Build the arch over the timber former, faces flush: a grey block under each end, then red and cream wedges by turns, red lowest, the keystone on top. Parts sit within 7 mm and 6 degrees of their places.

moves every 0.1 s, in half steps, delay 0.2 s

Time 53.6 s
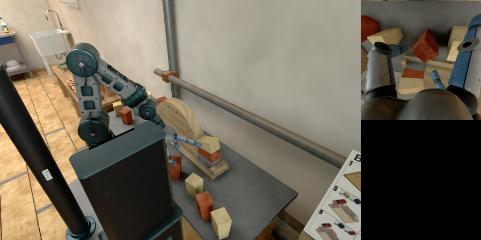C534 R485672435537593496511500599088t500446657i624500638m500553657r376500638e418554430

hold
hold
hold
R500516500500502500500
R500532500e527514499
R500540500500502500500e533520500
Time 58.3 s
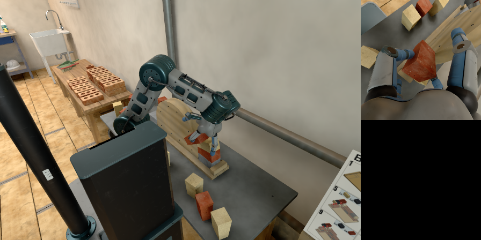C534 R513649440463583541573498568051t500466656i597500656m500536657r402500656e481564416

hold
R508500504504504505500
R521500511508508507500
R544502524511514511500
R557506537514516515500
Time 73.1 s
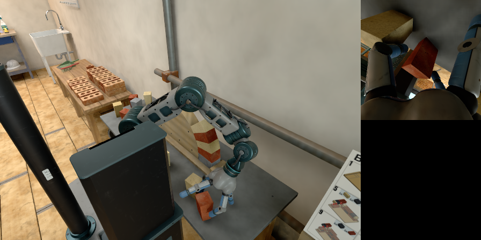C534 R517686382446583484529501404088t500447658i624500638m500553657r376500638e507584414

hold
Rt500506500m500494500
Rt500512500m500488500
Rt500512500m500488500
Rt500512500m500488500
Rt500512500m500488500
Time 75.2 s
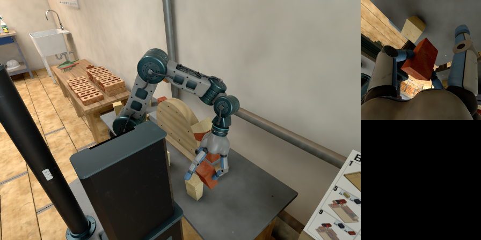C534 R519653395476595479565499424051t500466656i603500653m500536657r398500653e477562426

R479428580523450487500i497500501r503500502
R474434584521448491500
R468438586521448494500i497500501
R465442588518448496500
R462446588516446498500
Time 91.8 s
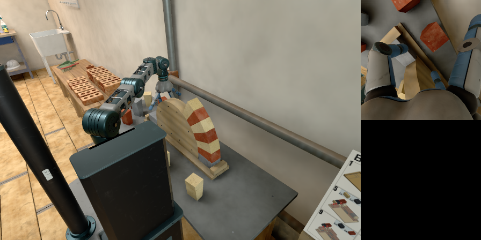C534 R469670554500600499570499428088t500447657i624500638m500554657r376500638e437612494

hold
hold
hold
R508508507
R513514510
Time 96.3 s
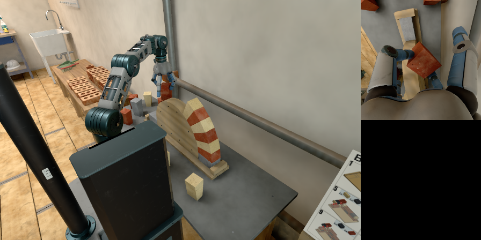C534 R475631540499600500597501477051t500466656i599500655m500536657r400500655e442576478

R556422403505458506500
R548438402508460504500r499500499
R540452405508462501500
R536464413511466501500
R532472421516470500500t500528487r501500500
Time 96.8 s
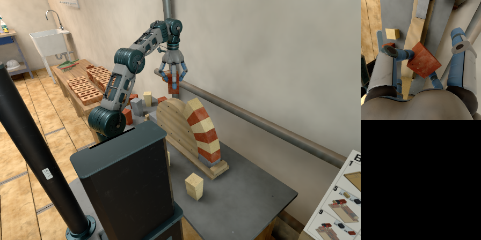C534 R489612516492600502599507515051t500466656i597500656m500536657r402500656e447567464

R530480425518472501500
R529486429520472502500
R531494430519472505500
R531502430521474507500
R527504441518478506500
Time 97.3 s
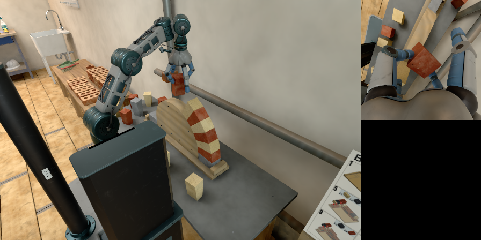C534 R497607497488598516591504542051t500466656i597500656m500536657r403500656e449568456

R518504458512486503500
R508502478506492501500
hold
R500498497
hold
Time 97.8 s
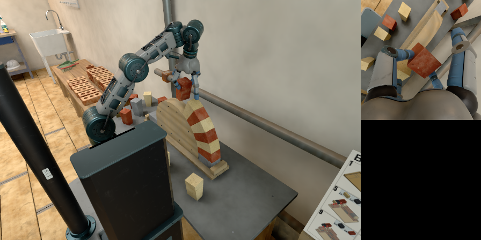C534 R502608487483595525584501555051t500466656i597500656m500536657r403500656e453571453

hold
Rt500527489i508500495m500454472r492500496
R500496500501500502500i516500491r483500490
Ri517500489r483500489
Ri517500488r483500488
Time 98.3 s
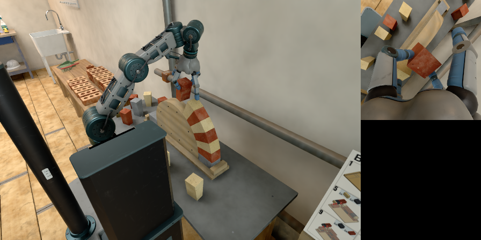C534 R502608486482595525583501555051t500465656i601500654m500535657r399500654e453571453

Ri513500489r485500488
Ri512500490m500456473r488500490
hold
hold
hold
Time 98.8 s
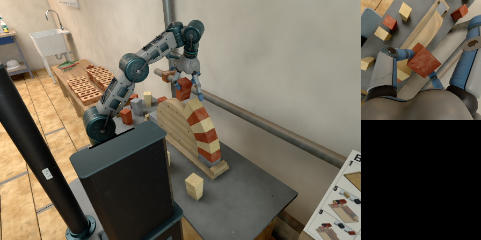C534 R502608486482595525583501555051t500465657i624500637m500535657r375500637e454571453

R505504483504496502500
R511512466507492502500e510496484
R517520454508494504500e518496481
R517524456507494505500e519502482
R509528475505496503500e513510490
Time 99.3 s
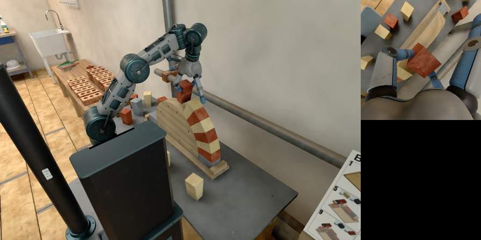C534 R504611481480594528581500558051t500465657i626500636m500535657r374500636e456571450

R499528493504498502500e507508499
R496530501504500505500e507510502
R500530500504500505500e512508503
R505526493e514510502
R505518491501498502500e516504500
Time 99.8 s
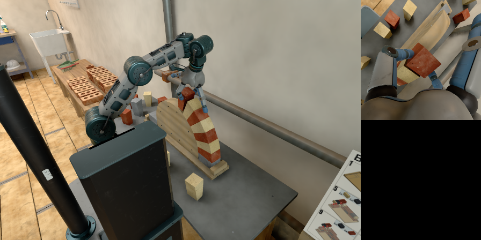C534 R505619478476592532580500560051t500465657i626500636m500535657r374500636e459574449

R505508491
R507504492501500502500
hold
hold
R502502496t500522492m500465482
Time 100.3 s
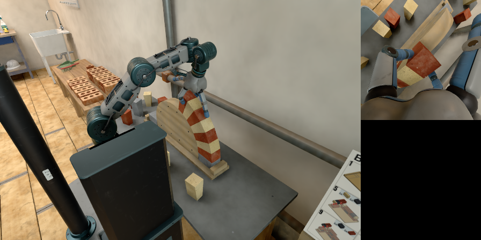C534 R506622477475591533580500560051t500465657i626500636m500535657r374500636e461575449

R502498496t500507498m500487496
R505490491t500499500m500501500r500500499
R512482483496498498500t500497500m500503500r500500499
R521468466495490494500t500496500m500505500r499500499
R526464449491480489500t500483500i499500501m500517500r498500499
R525478432488468484500m500518500r499500500
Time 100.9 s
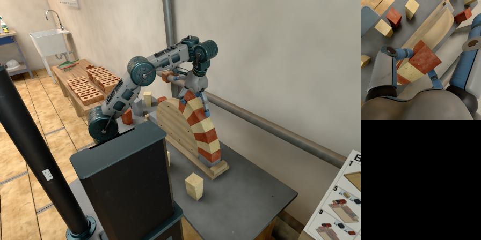C534 R508619473476592530578500563059t500461657i626500636m500539657r378500639e462572448

R521498420486456478500t500489500i498500502m500512500r500500501
R515518412487448480500
R507530405489442483500
R505542402490440490500
R499548404491440495500
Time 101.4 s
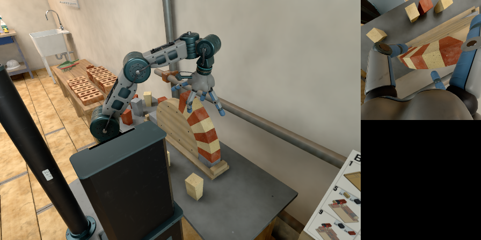C534 R514618454482597514551497586089t500446657i624500638m500554657r376500638e459568442

R495558410490440497500
R490564416490440497500
R489574427494440492500
R488582436497438490500
R482582441500438484500
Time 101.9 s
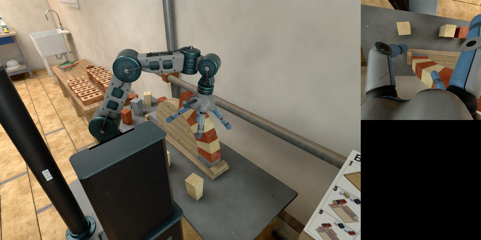C534 R513635428485599496493503600089t500446657i624500638m500554657r376500638e452562434

R482582445504440482500
R482584445509442483500
R481586446514444482500e483494465
R478588446516452485500e503494468
R478584449514464489500e522498470
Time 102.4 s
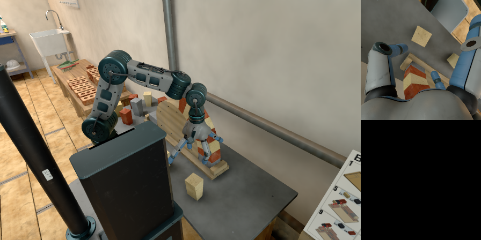C534 R510655415499600497446502584089t500446657i624500638m500554657r376500638e446561427

R484564460508478494500e527502476
R489540473502490496500
R493520488
hold
R499500498500502500500
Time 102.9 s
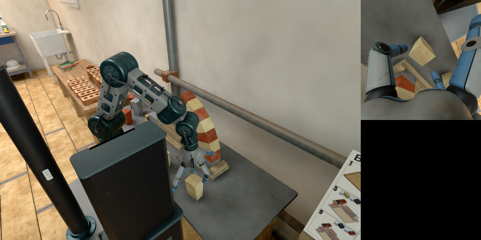C534 R506672405506600506428500569089t500446657i624500638m500554657r376500638e450561421

hold
hold
R502522499
R503544498
R500554497
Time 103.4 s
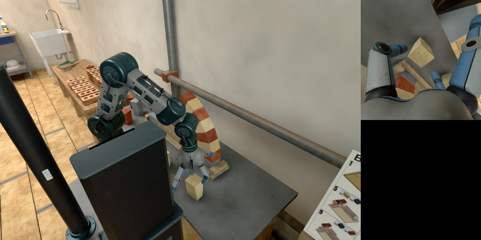C534 R506672404506600506428500569089t500446657i624500638m500554657r376500638e450561420

R500552497
R499542498
R500528500
R500514500
hold
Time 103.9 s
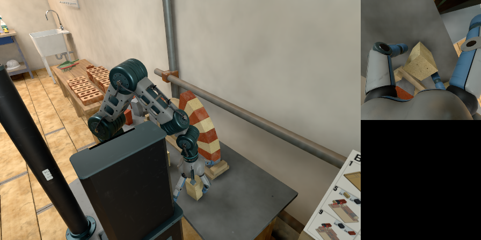C534 R506685404506600507428499569089t500446657i624500638m500554657r376500638e457566417

R500500500
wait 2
Rt500512500m500488500
hold
Rt500512500m500488500
Rt500512500m500488500
